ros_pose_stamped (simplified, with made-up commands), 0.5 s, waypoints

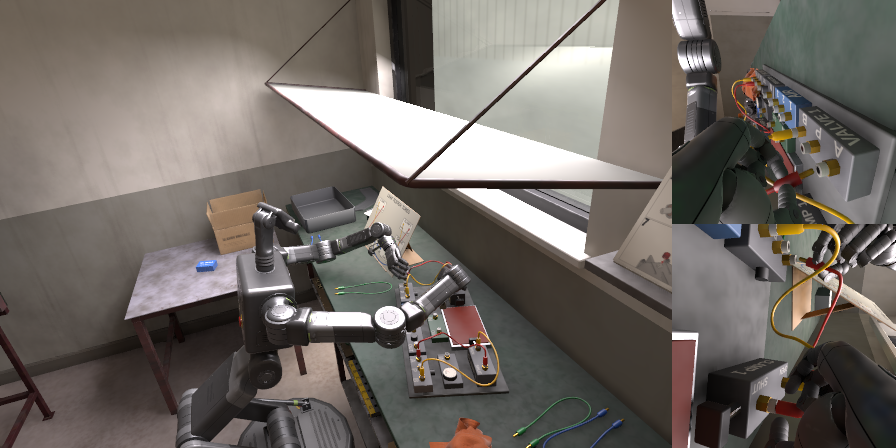R 737 -113 86, 69 25 -68, -34 94 0, 14, tips 17 26 107, 17 67 107, 7 43 74, -10 40 67, -21 39 59. L 602 17 93, 58 -48 -65, 63 77 0, 1, tips 19 -34 107, 19 -55 109, 6 -45 63, -10 -43 56, -22 -42 51. Base. Camera 23 -1288 1025, 21 88 -42, 95 -29 -13
right_pose: {position: {x: 0.7367, y: -0.1131, z: 0.0861}, orientation: {x: -0.158, y: 0.903, z: 0.072, w: 0.394}}
right_gripper: {position: 0.0139}
right_thumb: {thumb_x: 0.0170, thumb_y: 0.0264, thumb_z: 0.1068}
right_index: {index_x: 0.0172, index_y: 0.0673, index_z: 0.1074}
right_middle: {middle_x: 0.0066, middle_y: 0.0433, middle_z: 0.0741}
right_ring: {ring_x: -0.0104, ring_y: 0.0403, ring_z: 0.0668}
right_little: {little_x: -0.0211, little_y: 0.0394, little_z: 0.0592}
left_pose: {position: {x: 0.6023, y: 0.0168, z: 0.0929}, orientation: {x: 0.306, y: 0.856, z: -0.142, w: 0.391}}
left_gripper: {position: 0.0007}
left_thumb: {thumb_x: 0.0186, thumb_y: -0.0344, thumb_z: 0.1067}
left_index: {index_x: 0.0187, index_y: -0.0554, index_z: 0.1090}
left_middle: {middle_x: 0.0062, middle_y: -0.0447, middle_z: 0.0629}
left_ring: {ring_x: -0.0103, ring_y: -0.0429, ring_z: 0.0559}
left_little: {little_x: -0.0220, little_y: -0.0421, little_z: 0.0510}
base: {forward: 0.0000, left: 0.0000, turn_left: 0.000}

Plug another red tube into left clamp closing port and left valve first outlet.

right_pose: {position: {x: 0.7369, y: -0.1129, z: 0.0857}, orientation: {x: -0.158, y: 0.903, z: 0.071, w: 0.393}}
right_thumb: {thumb_x: 0.0170, thumb_y: 0.0265, thumb_z: 0.1067}
right_index: {index_x: 0.0172, index_y: 0.0679, index_z: 0.1072}
right_middle: {middle_x: 0.0066, middle_y: 0.0435, middle_z: 0.0735}
right_ring: {ring_x: -0.0103, ring_y: 0.0405, ring_z: 0.0656}
right_little: {little_x: -0.0216, little_y: 0.0395, little_z: 0.0584}
left_pose: {position: {x: 0.6036, y: 0.0157, z: 0.0871}, orientation: {x: 0.305, y: 0.856, z: -0.141, w: 0.393}}
left_gripper: {position: 0.0000}
left_thumb: {thumb_x: 0.0197, thumb_y: -0.0554, thumb_z: 0.0935}
left_index: {index_x: 0.0235, index_y: -0.0335, index_z: 0.0918}
left_ring: {ring_x: -0.0101, ring_y: -0.0423, ring_z: 0.0560}
left_little: {little_x: -0.0215, little_y: -0.0417, little_z: 0.0511}
